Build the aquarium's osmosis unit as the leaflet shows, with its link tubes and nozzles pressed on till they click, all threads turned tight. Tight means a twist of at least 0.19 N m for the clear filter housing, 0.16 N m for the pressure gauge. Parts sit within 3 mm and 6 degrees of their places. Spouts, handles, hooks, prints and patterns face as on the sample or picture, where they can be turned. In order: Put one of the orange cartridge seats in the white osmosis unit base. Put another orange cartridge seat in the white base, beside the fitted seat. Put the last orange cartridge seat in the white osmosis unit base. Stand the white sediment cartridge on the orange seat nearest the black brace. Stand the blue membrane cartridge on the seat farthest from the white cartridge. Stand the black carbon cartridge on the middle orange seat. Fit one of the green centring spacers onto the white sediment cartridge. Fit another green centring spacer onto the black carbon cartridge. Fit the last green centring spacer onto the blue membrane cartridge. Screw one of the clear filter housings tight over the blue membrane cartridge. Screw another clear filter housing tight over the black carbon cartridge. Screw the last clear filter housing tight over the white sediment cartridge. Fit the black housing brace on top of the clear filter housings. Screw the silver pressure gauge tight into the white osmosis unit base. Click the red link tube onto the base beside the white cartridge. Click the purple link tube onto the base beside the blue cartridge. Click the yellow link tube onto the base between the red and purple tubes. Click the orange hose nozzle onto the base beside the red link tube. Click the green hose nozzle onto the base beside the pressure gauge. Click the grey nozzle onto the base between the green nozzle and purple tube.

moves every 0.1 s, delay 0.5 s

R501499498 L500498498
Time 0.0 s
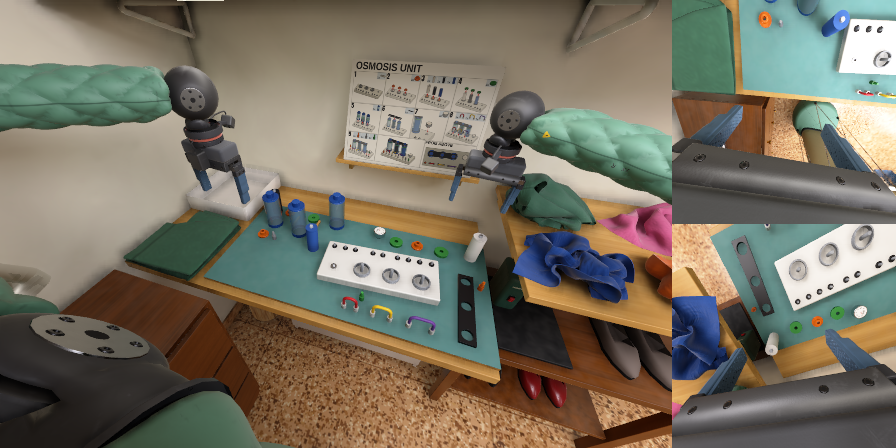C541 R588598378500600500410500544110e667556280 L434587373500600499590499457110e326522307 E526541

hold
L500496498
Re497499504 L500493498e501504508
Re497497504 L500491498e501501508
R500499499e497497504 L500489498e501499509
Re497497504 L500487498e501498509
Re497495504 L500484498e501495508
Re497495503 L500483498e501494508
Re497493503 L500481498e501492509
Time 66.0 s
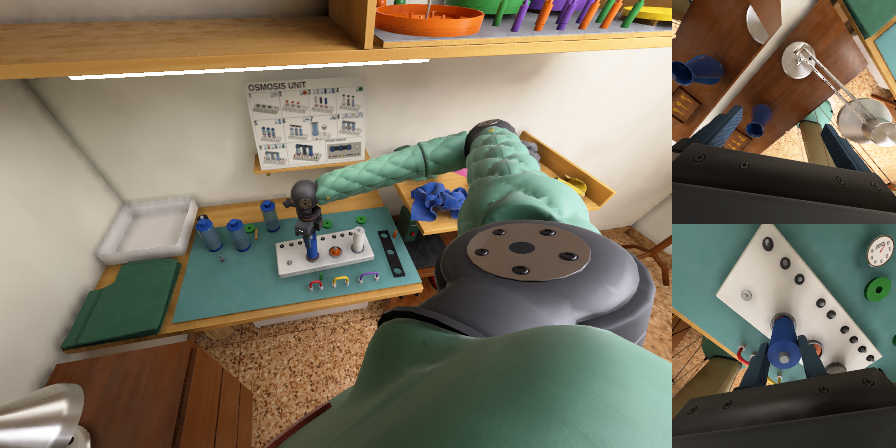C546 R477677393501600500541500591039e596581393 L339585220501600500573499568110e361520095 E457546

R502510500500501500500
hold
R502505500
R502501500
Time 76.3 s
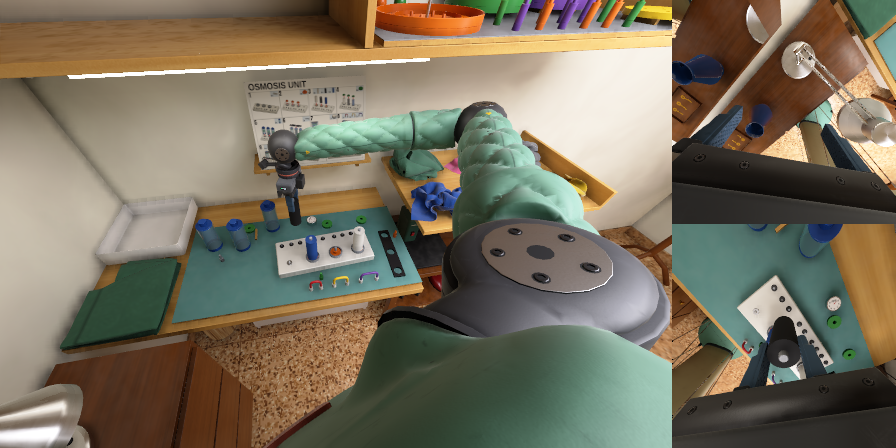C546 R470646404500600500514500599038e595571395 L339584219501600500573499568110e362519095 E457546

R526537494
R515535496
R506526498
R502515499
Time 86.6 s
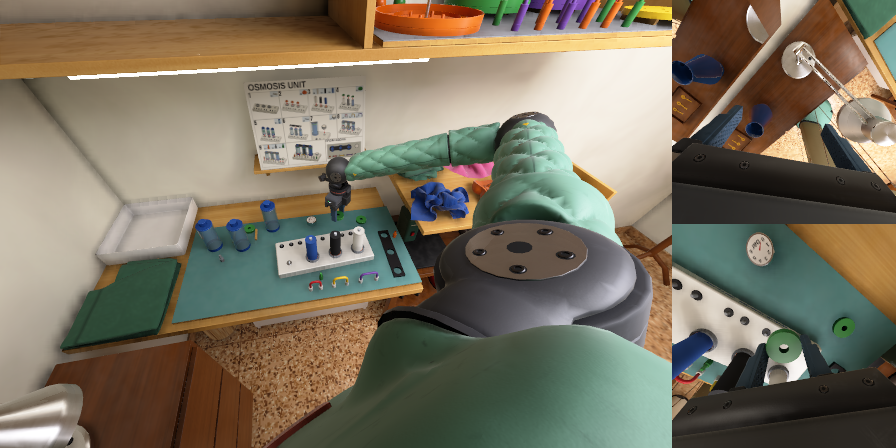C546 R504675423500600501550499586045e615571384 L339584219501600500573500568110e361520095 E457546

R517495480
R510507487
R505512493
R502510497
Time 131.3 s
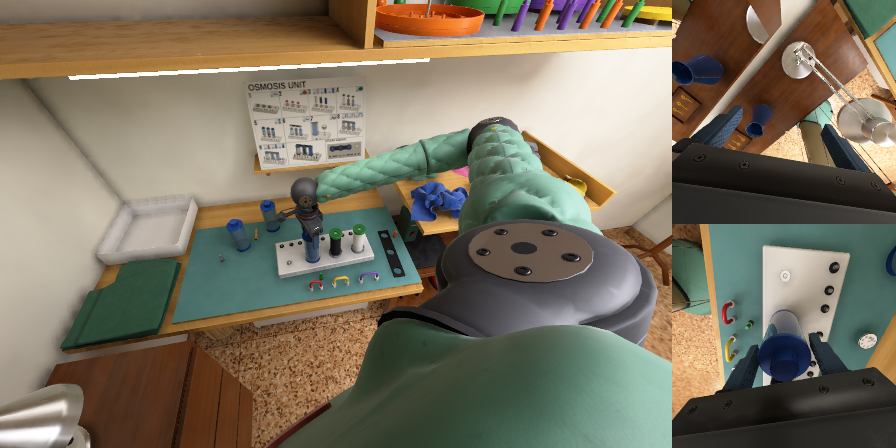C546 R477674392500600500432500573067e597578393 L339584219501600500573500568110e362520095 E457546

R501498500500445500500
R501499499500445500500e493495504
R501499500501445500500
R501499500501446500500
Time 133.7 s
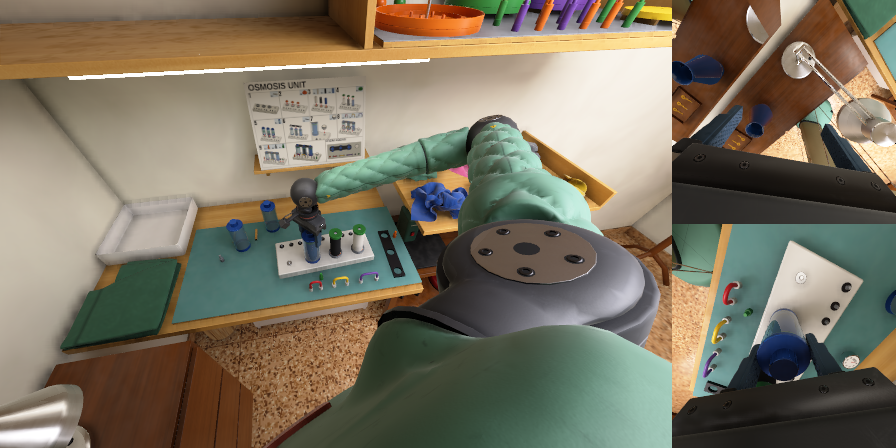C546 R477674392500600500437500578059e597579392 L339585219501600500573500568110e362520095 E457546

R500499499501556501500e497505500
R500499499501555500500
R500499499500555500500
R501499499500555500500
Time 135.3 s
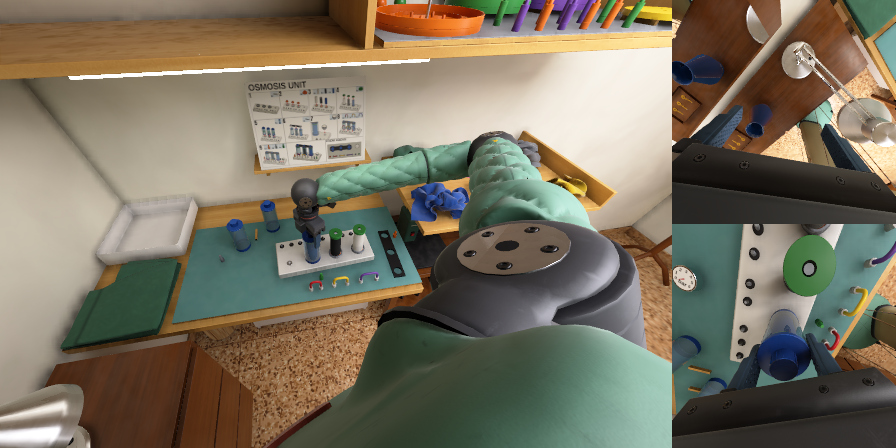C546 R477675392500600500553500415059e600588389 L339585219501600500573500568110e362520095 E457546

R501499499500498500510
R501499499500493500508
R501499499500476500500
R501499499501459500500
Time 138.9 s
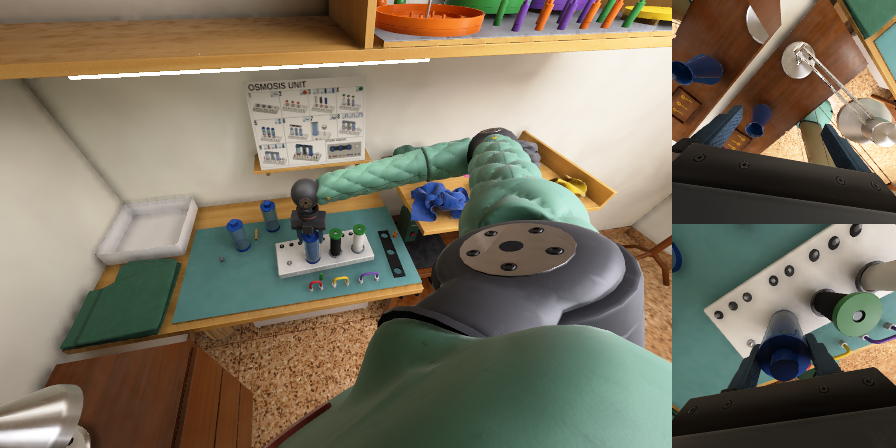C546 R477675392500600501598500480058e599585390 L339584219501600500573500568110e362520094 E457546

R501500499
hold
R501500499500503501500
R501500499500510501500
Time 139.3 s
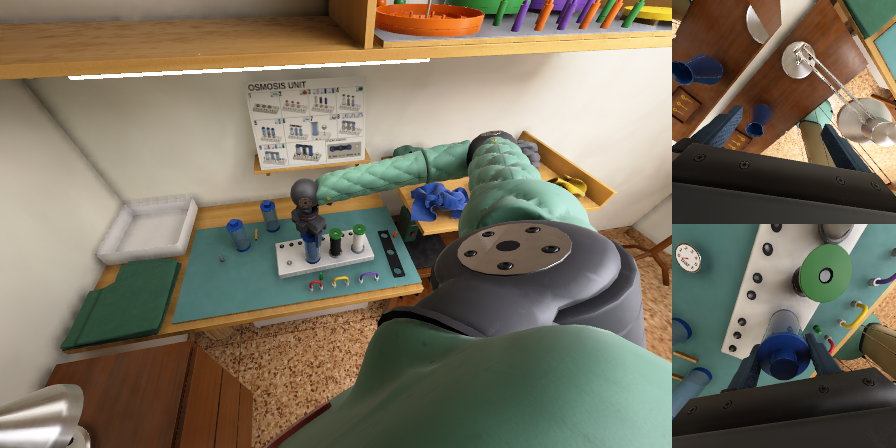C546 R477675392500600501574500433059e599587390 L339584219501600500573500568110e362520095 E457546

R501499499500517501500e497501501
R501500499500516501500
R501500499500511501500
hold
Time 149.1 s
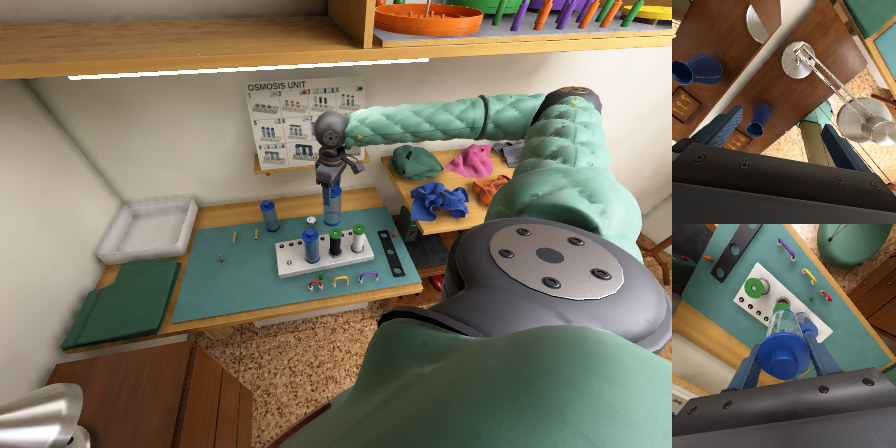C546 R497633398499600501461501408059e622559381 L338584220501600500573500568110e360520095 E457546

R501500498
hold
hold
hold
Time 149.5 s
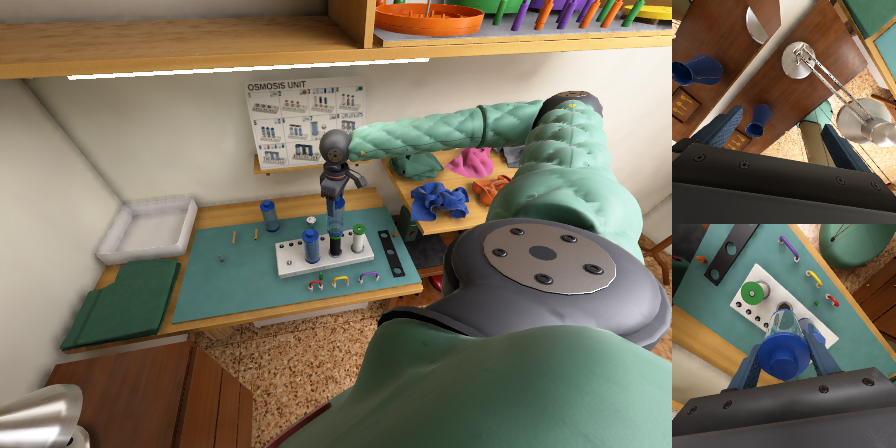C546 R499641397500600501461500408059e622561380 L338584220501600500573500568110e361520095 E457546

hold
hold
Re496498503
R500498499
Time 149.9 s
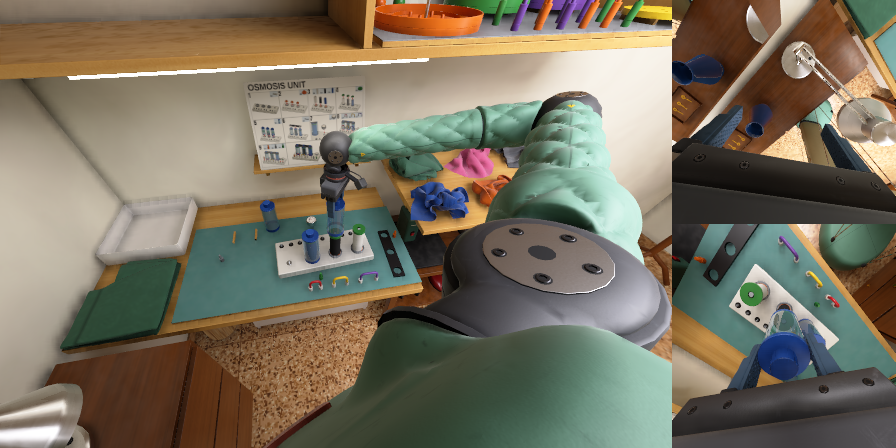C546 R499642398500600501461500408059e622561381 L338584220501600500573500568110e361520095 E457546

hold
hold
hold
hold
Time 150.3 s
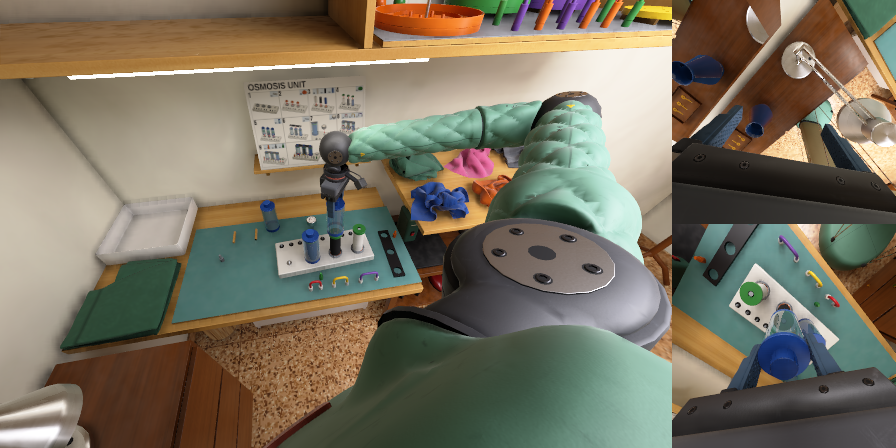C546 R499642397500600501461500408059e622561381 L339585220501600500573500568110e361520095 E457546

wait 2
R502504499
R502509498499500500500
R501513498
R501517499
R501526499
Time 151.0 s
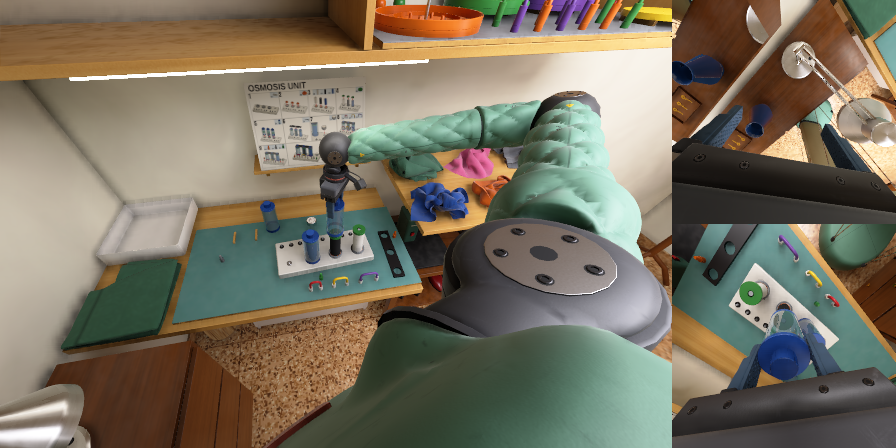C546 R498642397500600501461500408059e621561381 L338585220501600500573500568110e361520095 E457546

R501533499
R501536499
R501535499
R501530499e488509507
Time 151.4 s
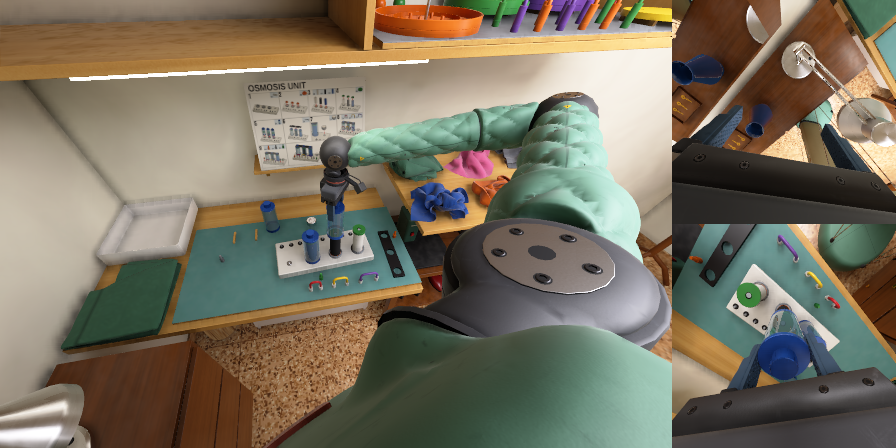C546 R499647397500600500461500408059e620562382 L338585220501600500573500568110e361520095 E457546

R501523499501502500500e489505507
R500515499501508500500e492506505
R500509498500514500500e493505504
R501504499500518500500
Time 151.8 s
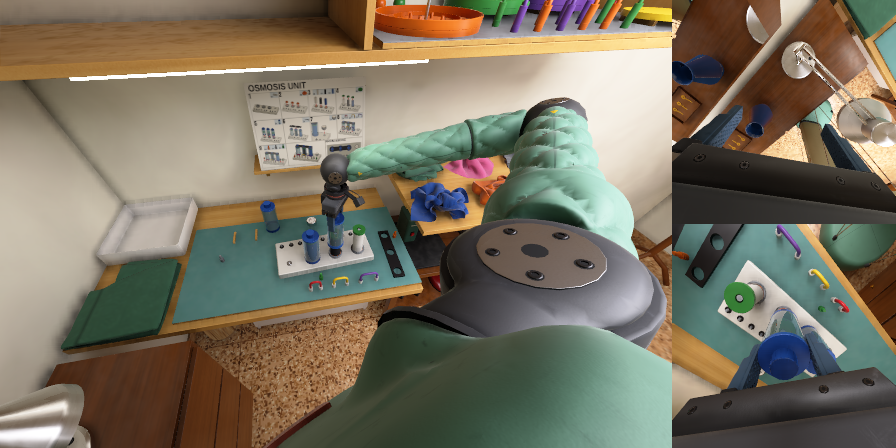C546 R499662397500600500461500408059e617566383 L338585220501600500573500568110e361520095 E457546

R501502499500518500500
R501501499500511500500
hold
hold
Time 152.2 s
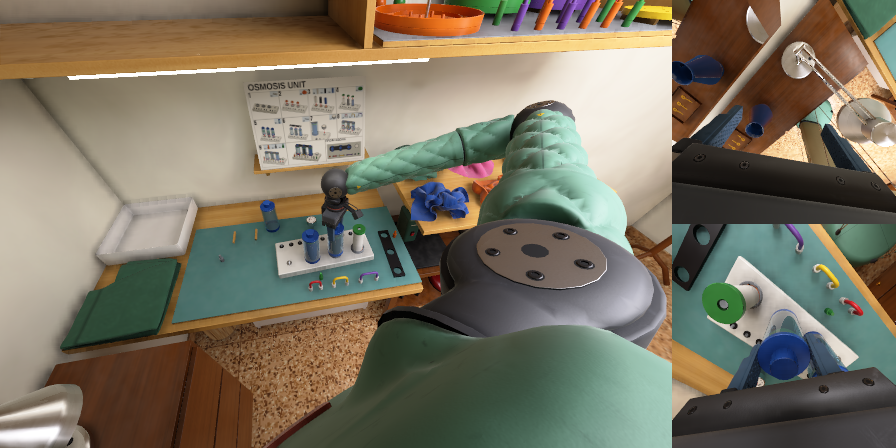C546 R499671397500600500451500413059e615568385 L339584219501600500573500568110e361520095 E457546

R501500498500523500500
R500500498500546500500
R500500498500555500500
R500500498500554500500
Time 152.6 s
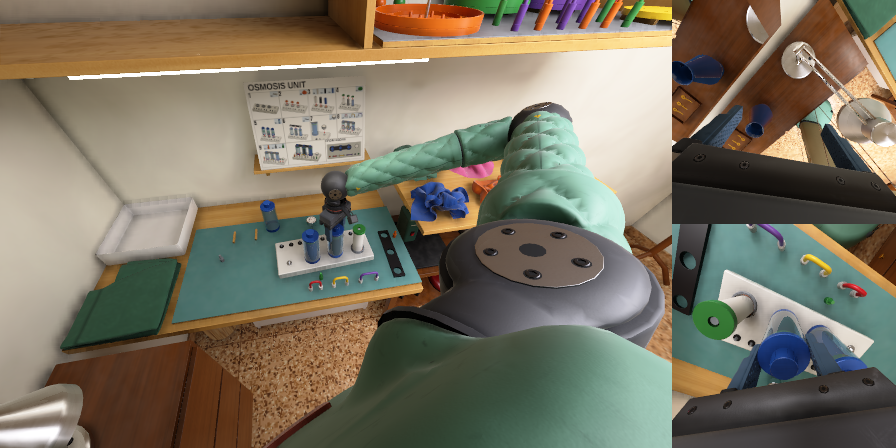C546 R499672397500600500437500422059e615568385 L339584219501600500573500568110e361520095 E457546

R500500498500556500500
R500500498500556500500e494502503
R500500498500557500500
R500500498500555500500
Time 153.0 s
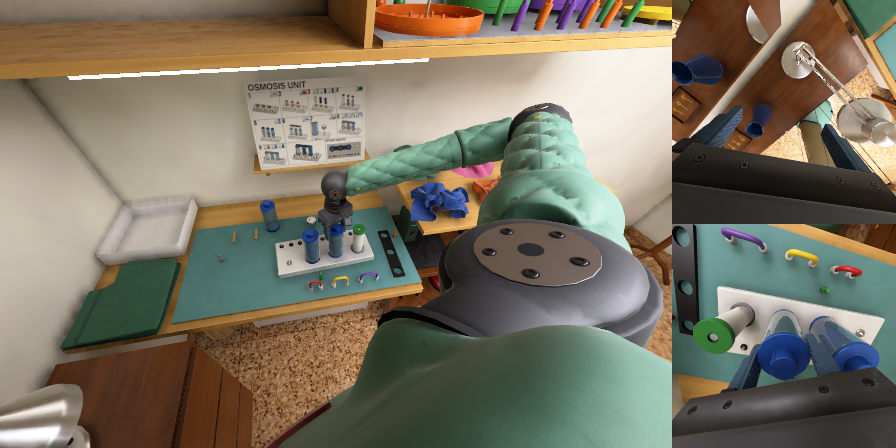C546 R499672397500600500407500465059e615569384 L339584219501600500573500568110e361520095 E457546

R500500498500554500500
R499500498500556500500
R499500498500556500500
R499500498500557500500e495502503
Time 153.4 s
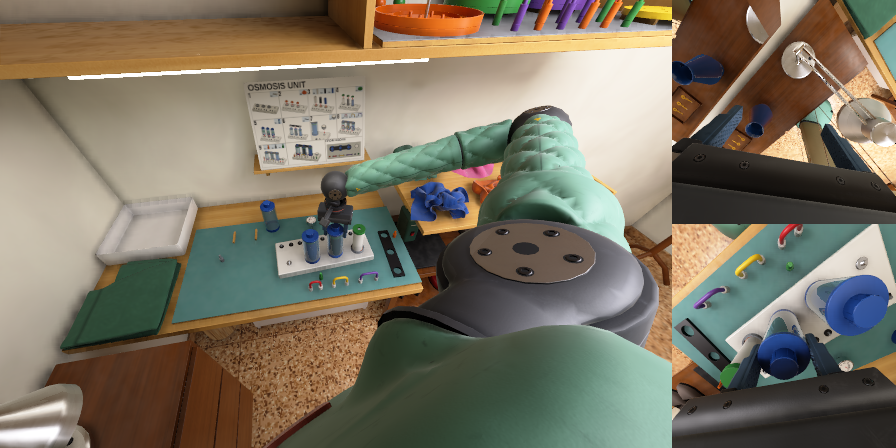C546 R499672397500600500407500536059e615569384 L338584220501600500573500568110e361520095 E457546

R499500498500556500500
R499500499500555500500
R500500499500555500500
R500500499500555500500
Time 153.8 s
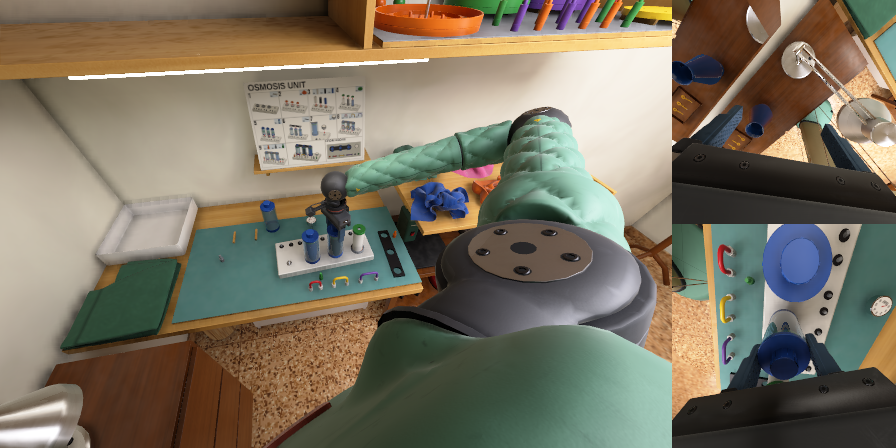C546 R498672397500600500462500593059e615571384 L338584220501600500573500568110e361520095 E457546

R500500499500555500500e497503502
R500500499500556500500
R500500499500556500500
R500500499500556500500
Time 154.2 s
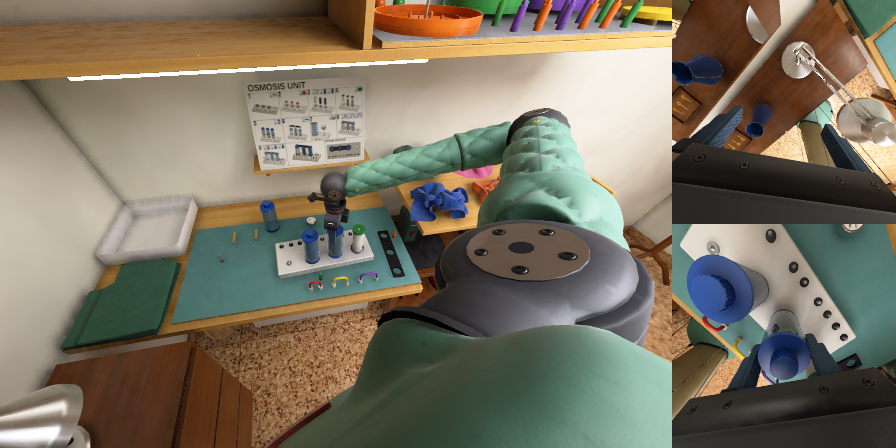C546 R498673398500600500552500585059e615571384 L338585220501600500573500568110e361520095 E457546

R500500499500555500500e496503502
R500500499500556501500
R500500499500555501500
R500500499500556500500
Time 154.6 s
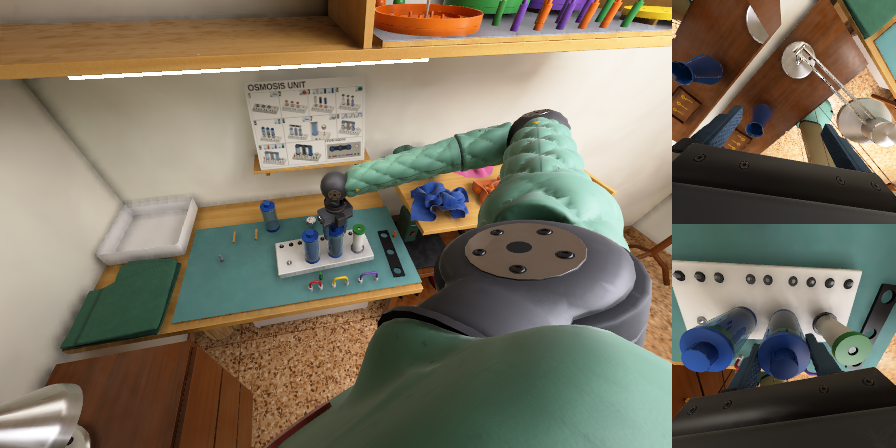C546 R498672398500600500596500530059e615572384 L338584220501600500573500568110e361520095 E457546

R500500499500556500500e497502502
R500500499500553500500
R500500499500533500500
R501500499500513500500
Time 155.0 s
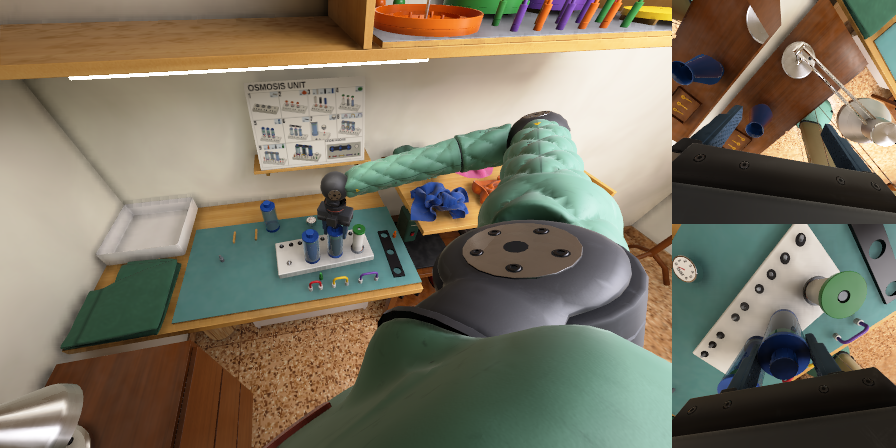C546 R499673398500600500581500442059e616573384 L338584220501600500573500568110e361520095 E457546

hold
hold
R500500499500498500510
R500500499500493500509
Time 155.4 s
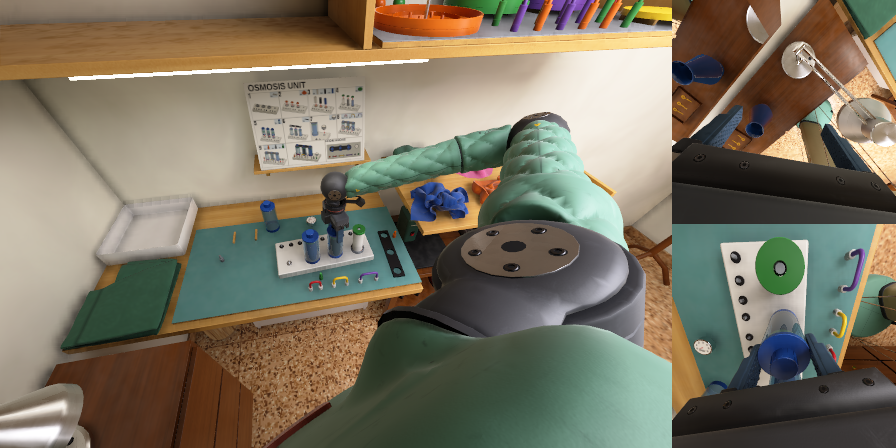C546 R499673398500600500529500404059e616573383 L338585220501600500573500568110e361520095 E457546

R500500499500474500500
R500500499500455500500
R501499499500447500500
R501498499500446501500e497499502
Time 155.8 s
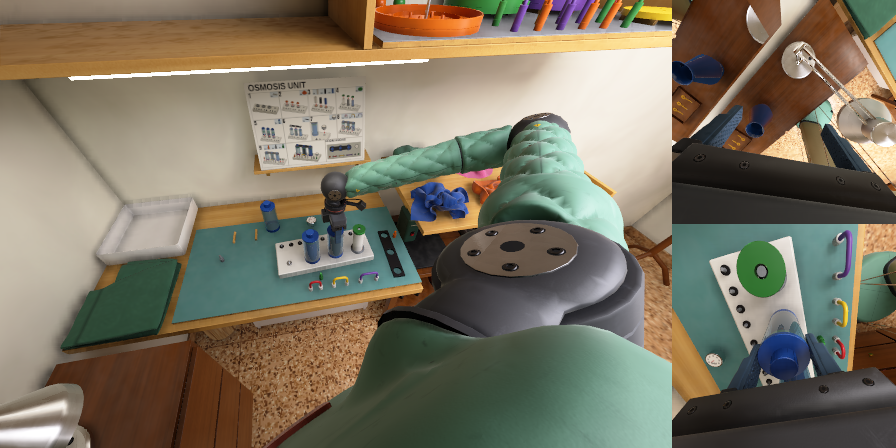C546 R499673397500600500524500403059e616573383 L338585220501600500573500568110e361520095 E457546

R501498499500445501500
R501498500500445500500
R501499499500444500500
R500499499500446500500e495498504
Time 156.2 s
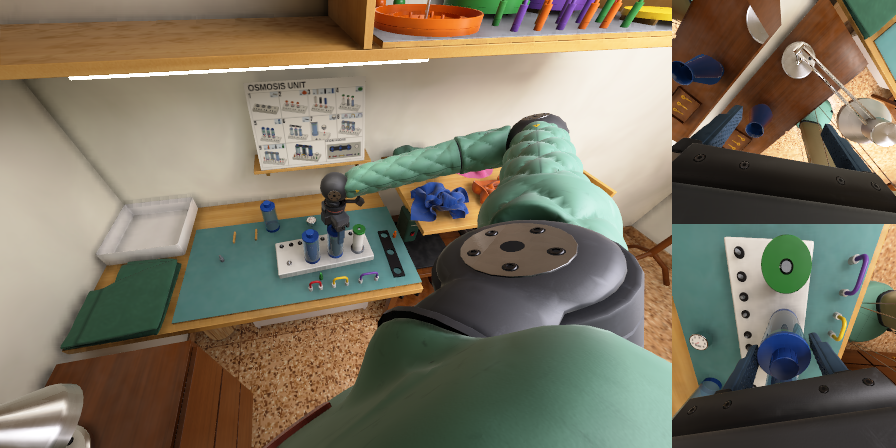C546 R498673397500600500565500424068e616573383 L338585220501600500573500568110e361520095 E457546

R500499499500445500500
R500498500501445501500
R501499499500444501500
R501499499500445500500
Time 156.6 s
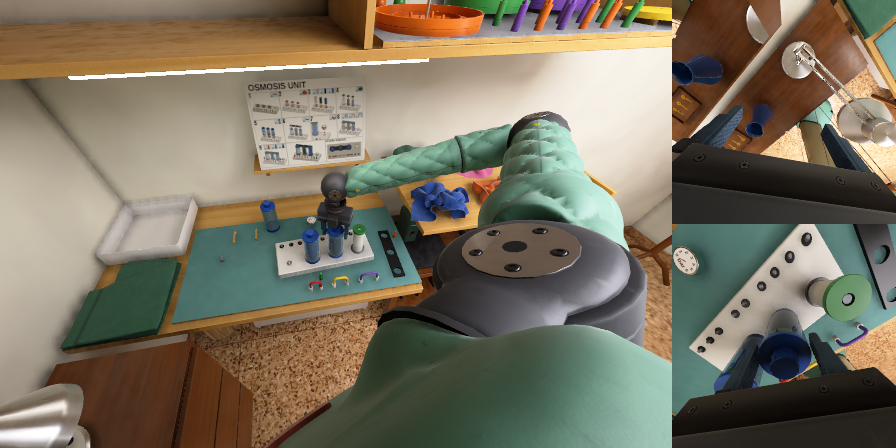C546 R499673397500600500600500495068e616572384 L339584219501600500573500568110e361520095 E457546

R501499499500445500500
R501499499500445500500e494498504
R501499499500445500500
R500498500500445500500
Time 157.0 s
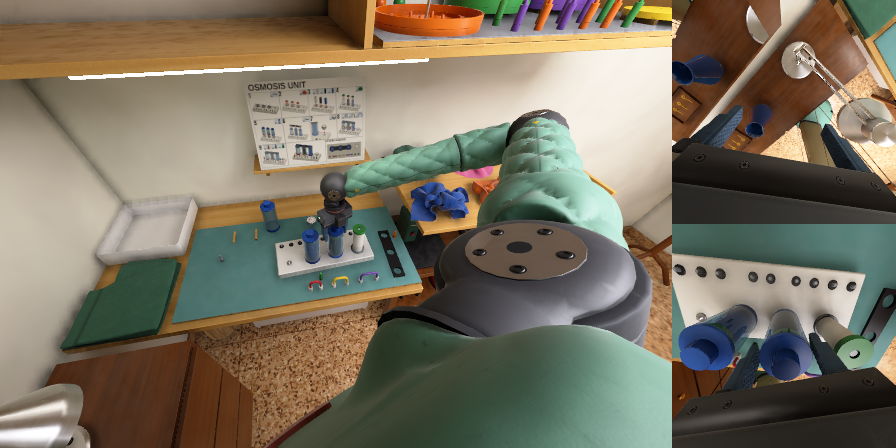C546 R498673397500600500572500569068e616571384 L339584220501600500573500568110e361520095 E457546

R501499499500444500500
R501499499500445501500
R502499499500445501500
R501498500500445500500e496499503
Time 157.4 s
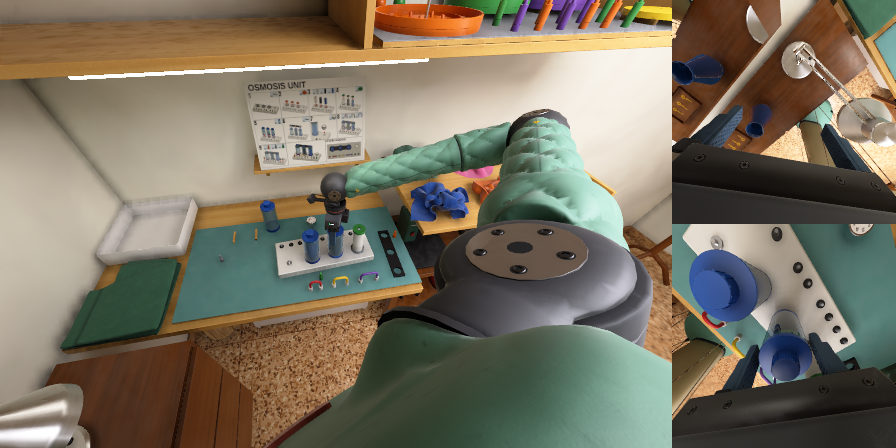C546 R498673397500600500489500599068e615570385 L338584220501600500573500568110e361520095 E457546

R501499500500445500500
R500499500500445500500
R501499499500446500500
R501498499500445500500e496498503
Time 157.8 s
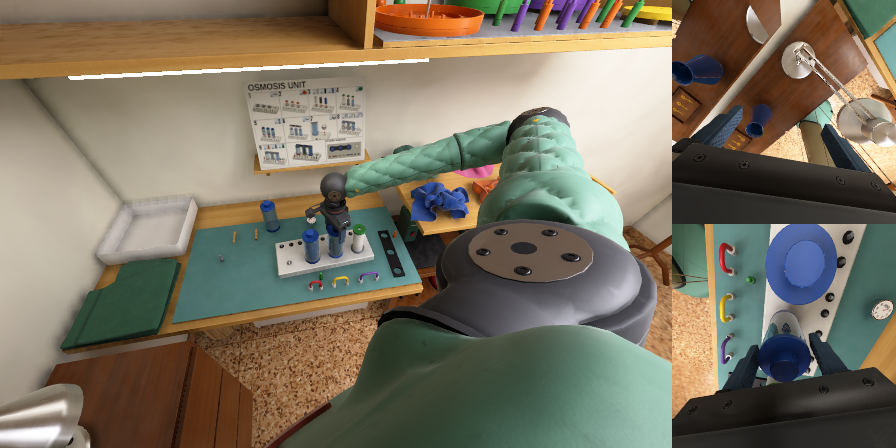C546 R499673397500600500426500567068e615570384 L339584219501600500573500568110e361520095 E457546

R501499499500445500500
R500499500500444500500
R501499500500446500500
R501498500500450500488
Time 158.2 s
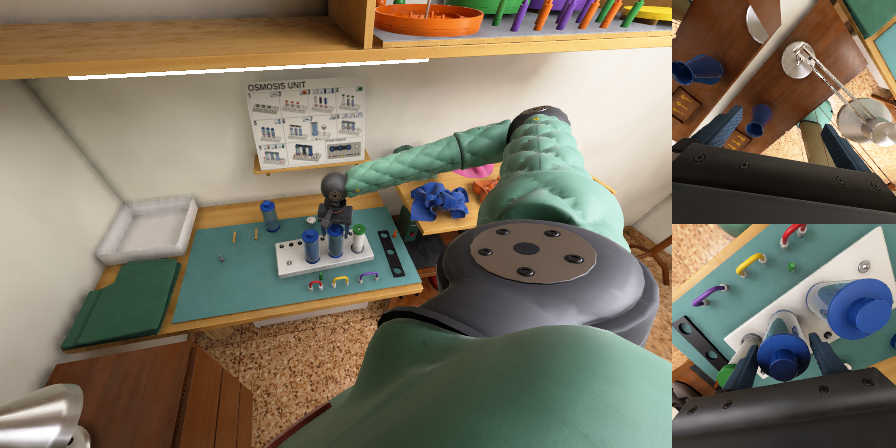C546 R498673397500600500402500481068e615570385 L338584220501600500573500568110e361520095 E457546

R501499499500470500500
R501499499500495500500
R500499498500523500500e496500503
R501499498500544500500
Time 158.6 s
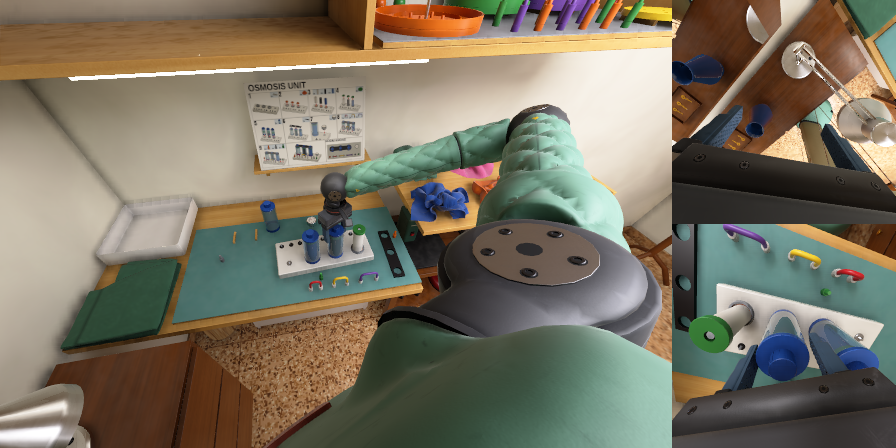C546 R498673397500600500438500422068e614569385 L339585219501600500573500568110e361520095 E457546

R500499498500554500500
R501499498500556500500
R500499498500557500500e496503502
R500499498500555500500
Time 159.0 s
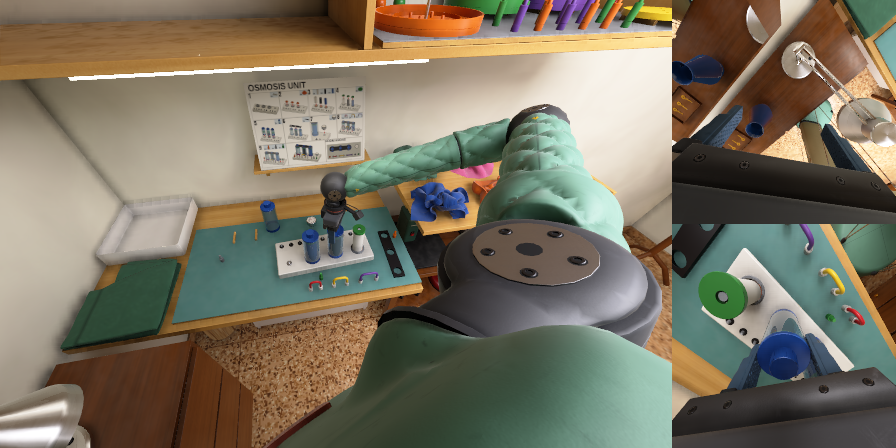C546 R499673397500600500457500410059e614569385 L339585219501600500573500568110e361520095 E457546

R500499498500556500500
R500499498500557500500
R500499498500556500500e496503502
R500499498500556500500
